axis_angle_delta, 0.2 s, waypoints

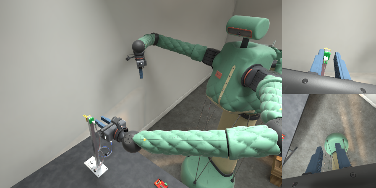R 694 -206 1256, -8 9 -99, -21 -98 -7, 30. L 1018 199 1239, 56 -83 -1, -83 -56 0, 24. Camera 1009 829 1737, -25 -83 -50, -96 28 1

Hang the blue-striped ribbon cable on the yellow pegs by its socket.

right position: 5.9 2.4 -8.0; rotation: 0.36 0.31 -0.88 16.6
left position: -5.3 7.3 1.7; rotation: -0.17 -0.67 -0.72 0.9
